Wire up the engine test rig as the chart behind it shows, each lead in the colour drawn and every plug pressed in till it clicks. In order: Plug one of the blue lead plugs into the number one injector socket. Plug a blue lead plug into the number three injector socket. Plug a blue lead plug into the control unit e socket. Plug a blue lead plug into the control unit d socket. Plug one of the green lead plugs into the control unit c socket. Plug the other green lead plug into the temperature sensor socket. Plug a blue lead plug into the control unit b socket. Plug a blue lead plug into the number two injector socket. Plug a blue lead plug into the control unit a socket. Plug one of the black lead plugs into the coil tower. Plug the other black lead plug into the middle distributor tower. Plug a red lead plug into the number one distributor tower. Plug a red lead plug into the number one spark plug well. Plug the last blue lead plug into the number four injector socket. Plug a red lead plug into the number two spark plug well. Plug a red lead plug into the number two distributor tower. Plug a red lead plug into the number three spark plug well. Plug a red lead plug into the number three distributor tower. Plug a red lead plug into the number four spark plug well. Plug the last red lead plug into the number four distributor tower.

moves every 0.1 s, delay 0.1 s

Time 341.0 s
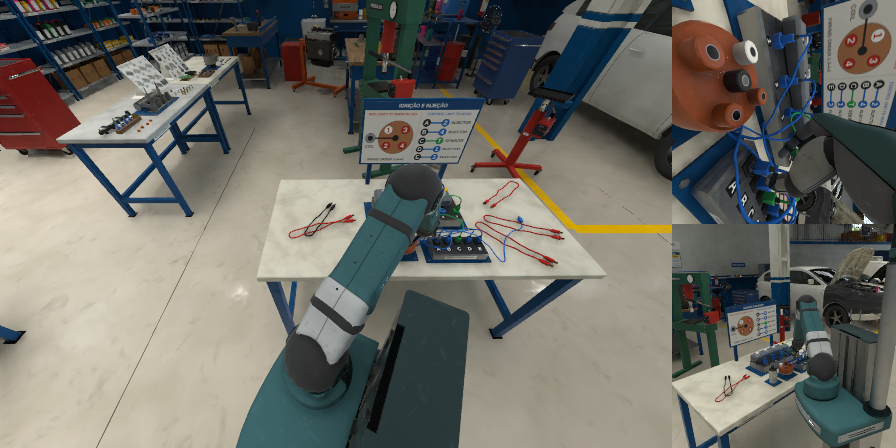C546 R604678413565576501498500600015t514525625i515568626m506543574e539568341 E435546

R508512500500501500500
R506510500500501500500
R505508500
hold
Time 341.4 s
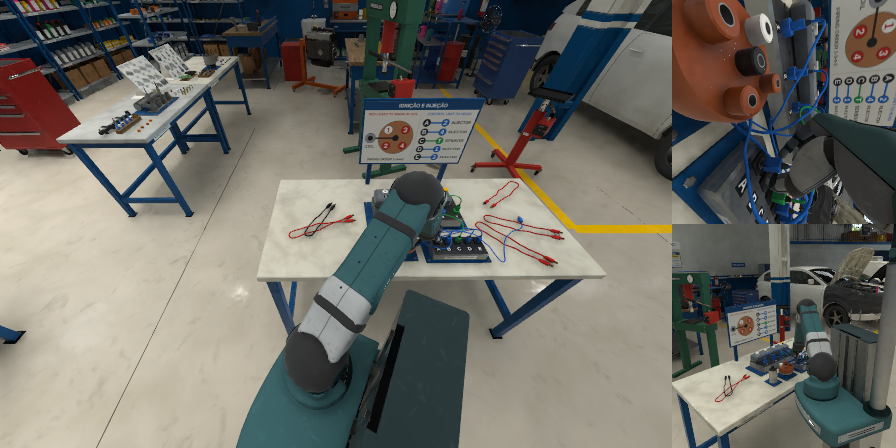C546 R607683413564577500499500600015t514525625i515568626m506543574e541571342 E435546

hold
hold
R500500500
Rt501506500i500494500
hold
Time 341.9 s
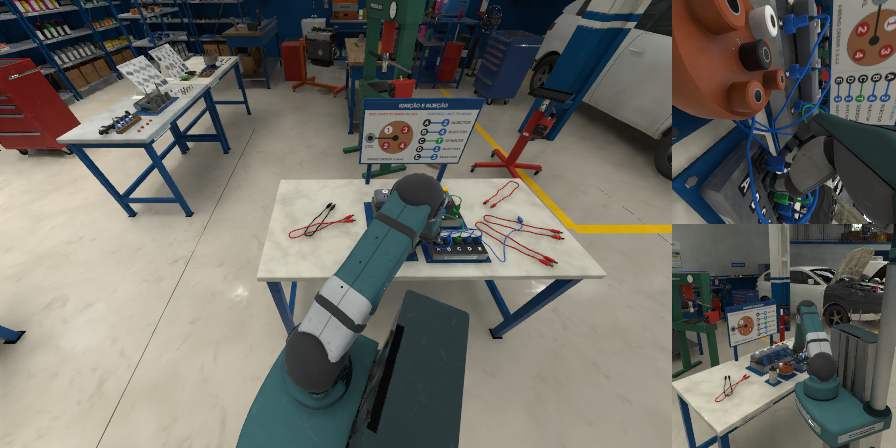C546 R608684413565576500500500600015t514525625i515568626m506543574e542572342 E435546

Rt500506500i500493500
Rt500505500i501493500
Rt500505500i500498500
Rt500505498i501492497
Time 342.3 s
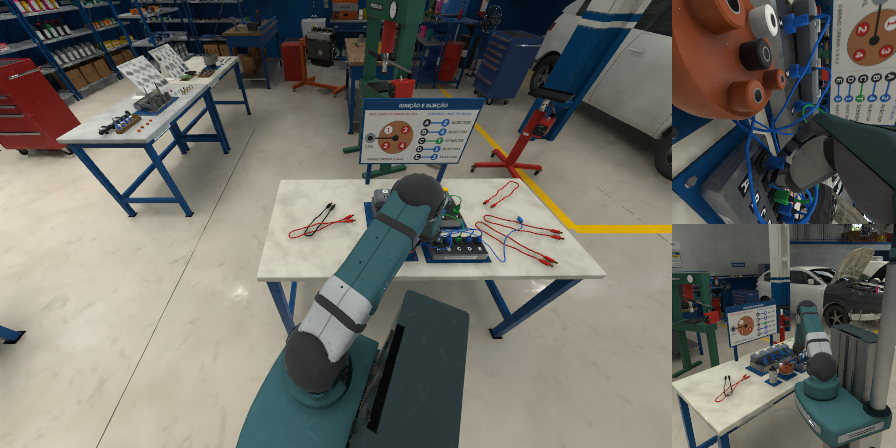C546 R608684413565576500500500600006t515531625i515562626m506543574e542572342 E435546

Rt502517494i503481493m500500498
Rt503528488i506470486m500500497
Rt503531486i506469485m500500497
Rt503531486i506469485m500500497
